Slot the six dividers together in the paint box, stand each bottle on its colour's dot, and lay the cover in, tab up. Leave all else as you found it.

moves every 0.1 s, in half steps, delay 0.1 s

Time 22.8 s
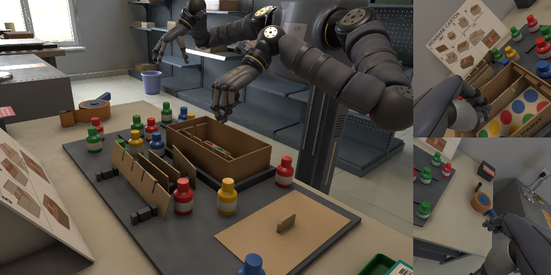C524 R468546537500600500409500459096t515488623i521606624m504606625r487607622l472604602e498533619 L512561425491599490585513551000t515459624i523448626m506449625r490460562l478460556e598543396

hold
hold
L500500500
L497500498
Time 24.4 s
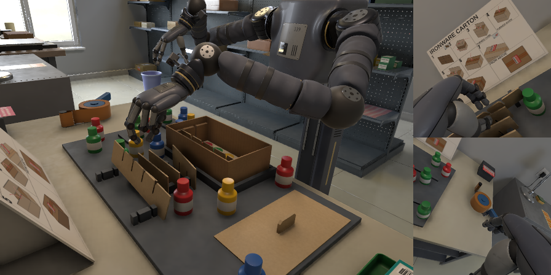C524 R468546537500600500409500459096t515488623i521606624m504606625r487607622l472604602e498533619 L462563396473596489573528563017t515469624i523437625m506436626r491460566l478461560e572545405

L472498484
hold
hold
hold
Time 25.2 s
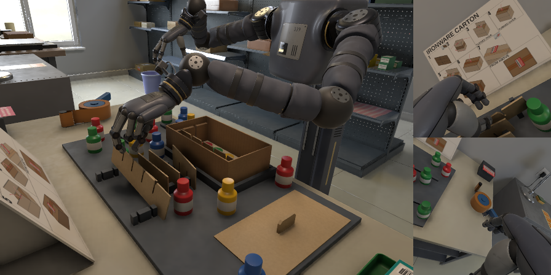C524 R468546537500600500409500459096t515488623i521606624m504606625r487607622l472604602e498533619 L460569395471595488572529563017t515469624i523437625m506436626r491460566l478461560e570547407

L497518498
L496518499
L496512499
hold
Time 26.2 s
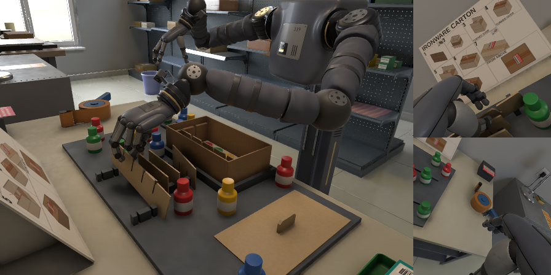C524 R468546537500600500409500459096t515488623i521606624m504606625r487607622l472604602e498533619 L459572395471595488572529563014t515468625i523439626m506439626r491460566l478461560e571548408

Lt500494500i500505500m500506500
Lt500494500i500505500m500506500
Lt500495500i500506500m500506500
Li500503500m500502499
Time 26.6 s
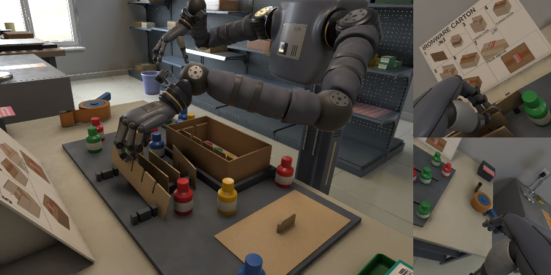C524 R468546537500600500409500459096t515488623i521606624m504606625r487607622l472604602e498533619 L459572395471595488572530563001t515462625i524446626m507447626r491460566l478461560e571549408

L502498501t501491496i499503498m499504497r500500499l501500499
L500480500t502484493i498506496m499507495r500500497l501500497e499486494
L498458499501500498500t502480491i498508496m499510494e491474492
L493434496503502485500r500500497l501500497
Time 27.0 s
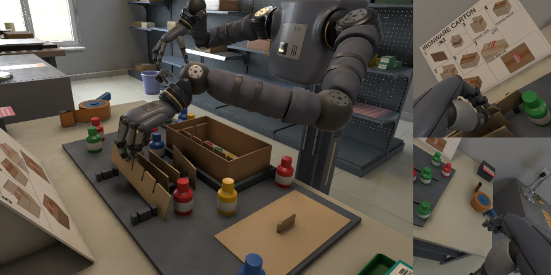C524 R468545537500600500409500459096t515488623i521606624m504606625r487607622l472604602e498533619 L459568395471595489572529563000t515460624i523446625m506447625r491460563l479461557e570546407

L490426493506502473500t502482493r499500497
L487432494506504473500l500500498
L488452497504504476500r500500497l500500498
L494474498503502485500
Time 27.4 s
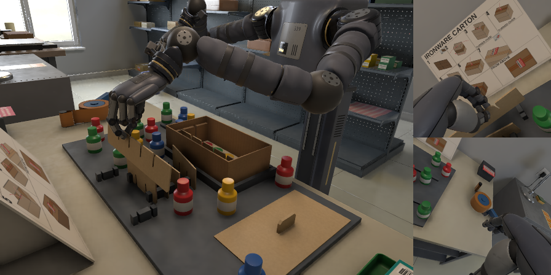C524 R468546537500600500409500459096t515488623i521606624m504606625r487607622l472604602e498533619 L458556394487599493577515562000t515459624i523446625m506447625r490460561l479461555e559534408

L498488499r500499497l500499498
hold
L501500498
Lm499509496r500499499l500499498
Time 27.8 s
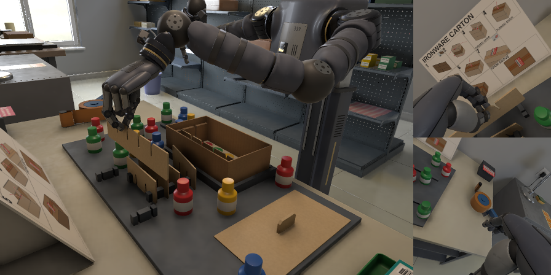C524 R468545537500600500409500459096t515488623i521606624m504606625r487607622l472604602e498533619 L458554393492599494578511562000t515459624i523446625m506447625r490459557l478460553e558533409

hold
L507496504t501484494m499508496r500499499
L516488513t501486495i499507497r499499499
L536486529500504500500t501487495m499507496r499499499l500499500
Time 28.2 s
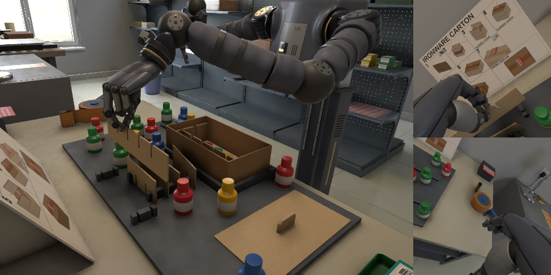C524 R468546537500600500409500459096t515488623i521606624m504606625r487607622l472604602e498533619 L458553394492599493578511562000t515460624i523446625m506447625r490458556l478459551e559533408

L560492550500508500500t501488496i499506498m500506497
L578498564499510497500i499505498
L583500567499510497500t501489496r500499500e555518472
L582500569501510498500e553512475
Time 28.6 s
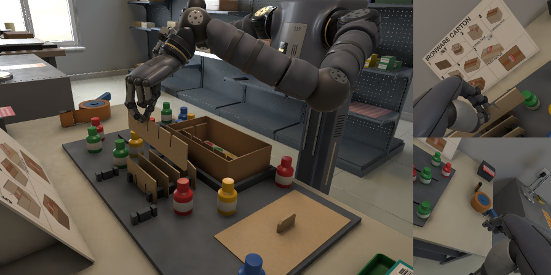C524 R468545537500600500409500459096t515488623i521606624m504606625r487607622l472604602e498533619 L471551405491599493581511557000t515460624i524447625m507447625r490457556l478458551e570537403

L583502570502510497500
L583500570502510497500t500489496
L583502570501510496500
L582500569499510497500
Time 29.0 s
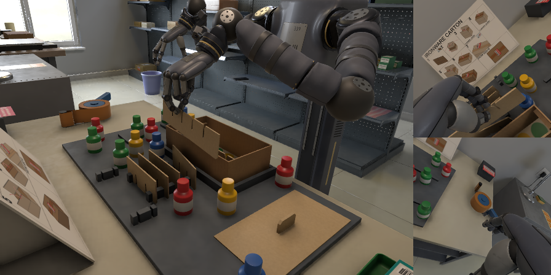C524 R468545537500600500409500459096t515488623i521606624m504606625r487607622l472604602e498533619 L491552421492599494586510551000t515460624i524447625m507447625r490457556l478458551e579540399

L582500569501510498500i499504498m499505497
L569506558502508497500
L547514538
L524514521501502498500e512500496
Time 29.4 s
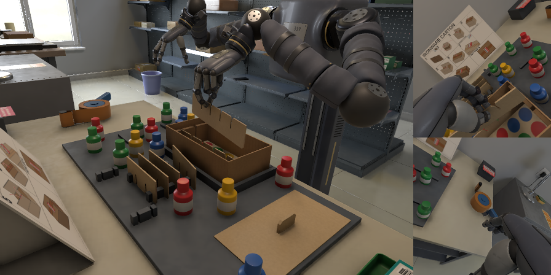C524 R469545537500600500409500459096t515488623i521606624m504606625r487607622l472604602e498533619 L504552432492600494588509546000t515460624i524446625m507447625r490457556l478458551e585543398

Le508496496
L502502501
hold
hold
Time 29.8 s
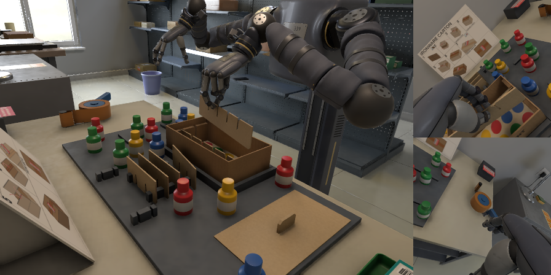C524 R468545537500600500409500459096t515488623i521606624m504606625r487607622l472604602e498533619 L506554434493600495588509546000t515460624i524446625m507447625r490457556l478458551e586542398

L500502500498498496500
L500504500496496492500
L497516501
L497526501498496499500
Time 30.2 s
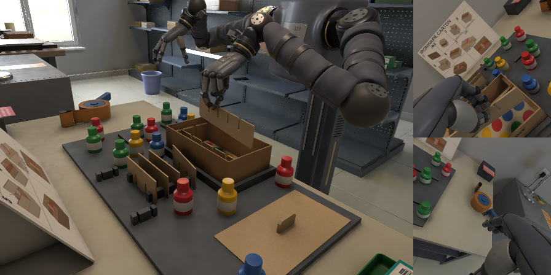C524 R468546537500600500409500459096t515488623i521606624m504606625r487607622l472604602e498533619 L506556434496600493588507547000t515460624i524446625m507447625r490457556l478458551e584542399

L495526497500484500500
L492520494500472500500
L493522496500478500500
L496522499
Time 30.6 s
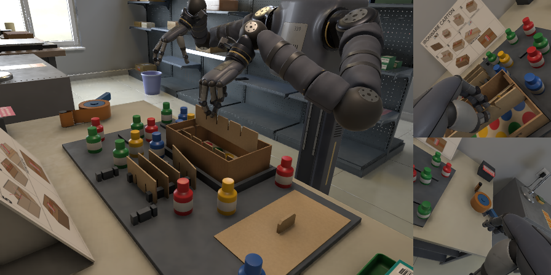C524 R468546537500600500409500459096t515488623i521606624m504606625r487607622l472604602e498533619 L505561433497600492580507559000t515460624i524446625m507447625r490457556l478458551e581545401

L500516500
hold
hold
hold
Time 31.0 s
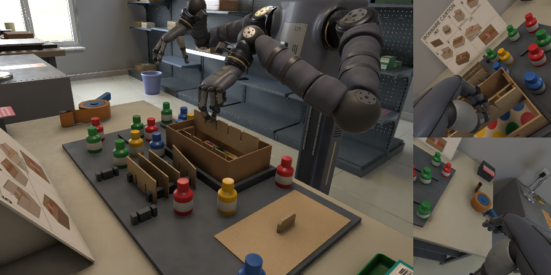C524 R468545537500600500409500459096t515488623i521606624m504606625r487607622l472604602e498533619 L505563433497600492580507559000t515460624i524446625m507447625r490457556l478458551e582546401

L500508500t501487496i498506499m499507497
L501518498t502483493i498508497m499509495
L501530498t502482492i498509496m499510495
L500538500i498509496
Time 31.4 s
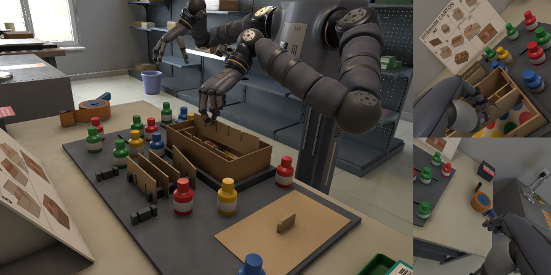C524 R468545537500600500409500459096t515488623i521606624m504606625r487607622l472604602e498533619 L505567433497600492580507559000t515459624i524447625m506447625r490457556l478458551e584548401

L500542500
L500540500
L502530501
L500520500
